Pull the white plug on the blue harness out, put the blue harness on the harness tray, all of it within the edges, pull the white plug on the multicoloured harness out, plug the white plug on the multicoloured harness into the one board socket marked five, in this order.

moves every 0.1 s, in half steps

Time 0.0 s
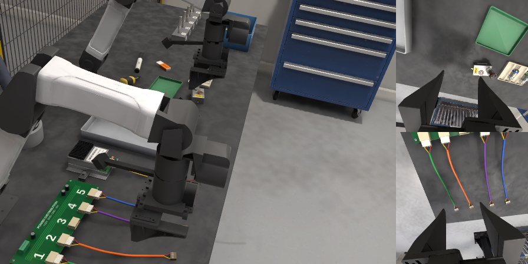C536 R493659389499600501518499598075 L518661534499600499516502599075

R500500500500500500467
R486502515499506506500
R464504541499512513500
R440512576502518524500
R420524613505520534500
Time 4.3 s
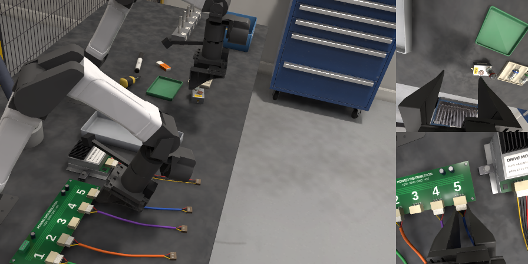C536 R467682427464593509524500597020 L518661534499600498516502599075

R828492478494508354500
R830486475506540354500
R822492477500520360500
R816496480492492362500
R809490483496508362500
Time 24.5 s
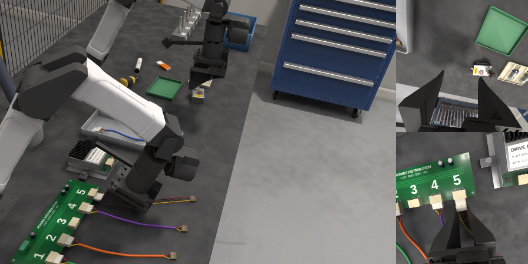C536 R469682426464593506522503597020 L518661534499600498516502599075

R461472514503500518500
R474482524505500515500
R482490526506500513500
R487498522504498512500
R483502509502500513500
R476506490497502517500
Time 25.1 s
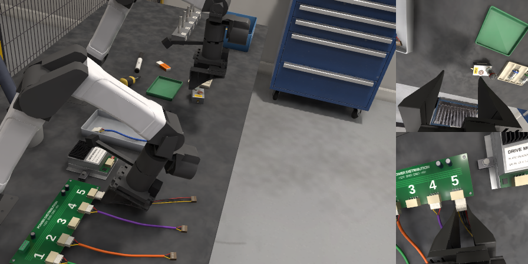C536 R469682428464593506521502598020 L518661534499600498516502599075

R467498478494502517500
R458486473491500518500
R452478476492500521500
R449470481
R454464496498498520500
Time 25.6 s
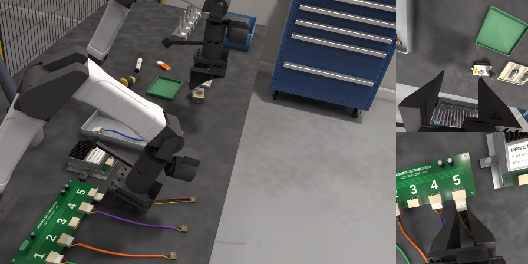C536 R469683426463593505522503598020 L518661534499600498516502599075

R455462508501498517500
R443470510501498526500
R429480506498498534500
R425482504497498536500
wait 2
R448480509499498521500
R465476512501498510500
R467474513
R461470514503498511500
R456468515504498516500
R450466517505500519500
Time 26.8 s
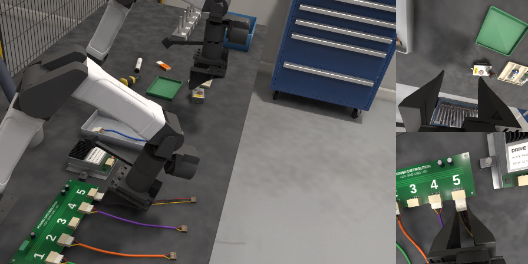C536 R469682427465593504521503598020 L518661534499600498516502599075

R444464515504500524500
R441462513
R440462515503500525500
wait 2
R455470508501500517500
R465476504500498512500
R464474502
R460470501499498513500
R452466502500498516500
R445464502500498519500
R440462503500498523500
R435462503501498526500
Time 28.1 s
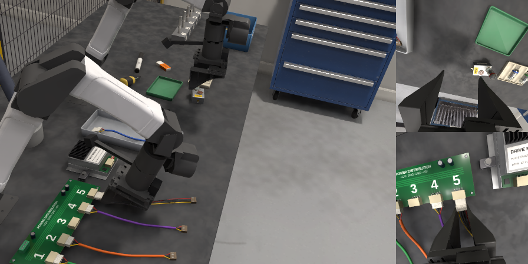C536 R469682427466594504520503598020 L518661534499600498516502599075

R432464504
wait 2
R446472500498498522500
R454476498497498517500
R451474496
R444472497497498521500
R439468496498498522500
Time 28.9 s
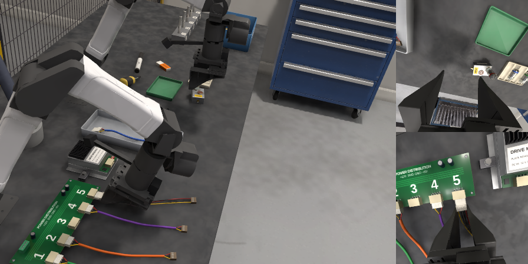C536 R469682427466594504520503598020 L518661534499600498516502599075

R437466497497498524500
R435464496498498527500
R434462498
R432460497
R431460498499498529500
hold
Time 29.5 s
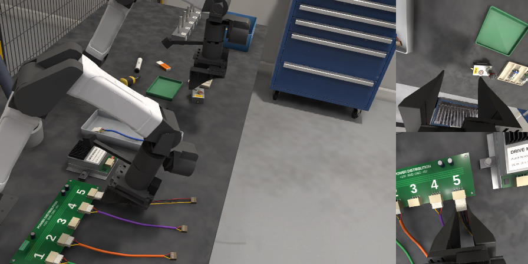C536 R469681427466594504520503598020 L518661534499600498516502599075

hold
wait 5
R416456501500500539500
R397452504499502553500
R373440505498502566500
R356432507498504578500
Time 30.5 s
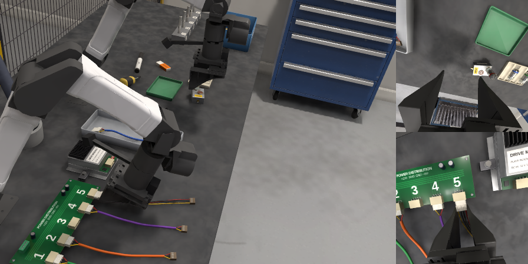C536 R468681427465594505520503598020 L518661534499600498516502599075

R349430507495504581500
R354434506
R376444505495502567500
R405454503496502554500
R429466502498502538500
R454476503497500524500
R477486503498500511500
R498494503499500502500
R501496505498500499500
hold
R500496504
hold
R500496504498500499512
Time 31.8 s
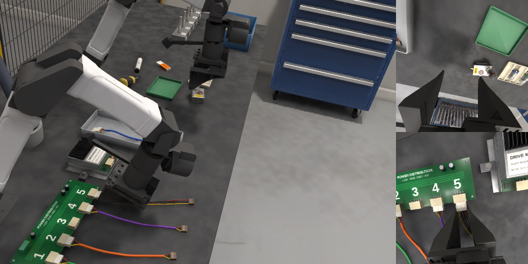C536 R467682427465594505520503598020 L518661534499600498516502599075

hold
hold
hold
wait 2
R513470494501488494500
R522450487503474488514
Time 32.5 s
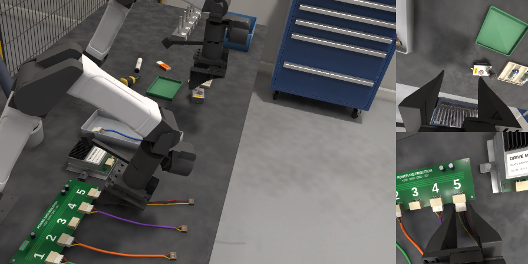C536 R467681427465594505519503598033 L518661534499600498516502599075

R515450486506446483500
R505462491509420477500
R491474495509400473500
R488482497509388473500
R490492497510384471500
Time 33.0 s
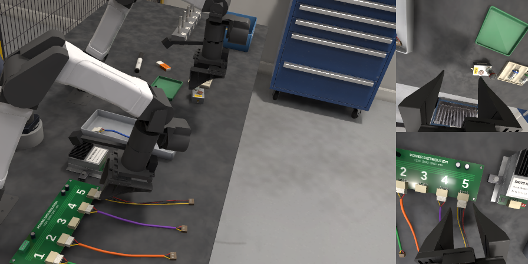C536 R467676428475597497478498597046 L518661534499600498516502599075

R503496495512384468500
R512498496514384464500
R514498499514384464500
R512498503514384464500
R511498504514386464500
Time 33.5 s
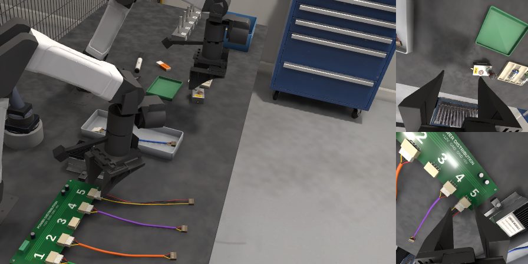C536 R465676428494600495425499566046 L518661534499600498516502599075

R505500503512394468500
R501500503512406472500
R499500506512424477500
R498500511512444484500
R503500511511462490500
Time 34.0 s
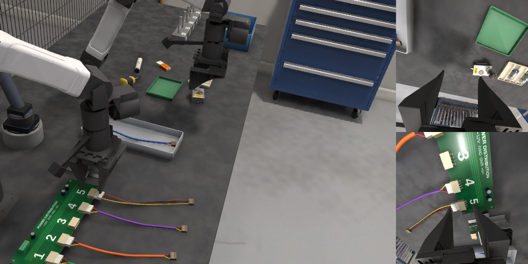C536 R462676428506600502404506527046 L518661534499600498516502599075

R504502512509476493500
hold
R502502508
hold
hold
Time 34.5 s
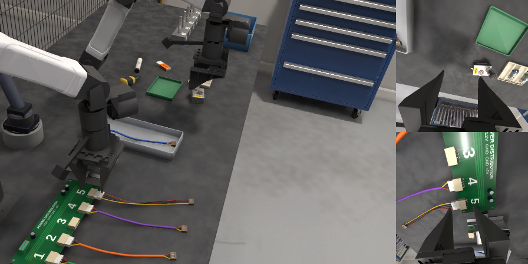C536 R463676428507600504403506521046 L518661534499600498516502599075

hold
R511502504503502499500
R524504503499506502500
R525508501496508507500
R523514500494508510500
R517514499494506510500
R507512497494504510500
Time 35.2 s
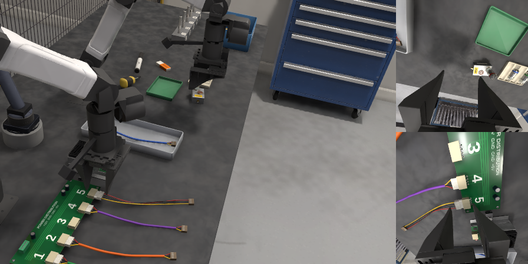C536 R466678428504600501403504524046 L518661534499600498516502599075

hold
hold
hold
hold
R504498509500500500492
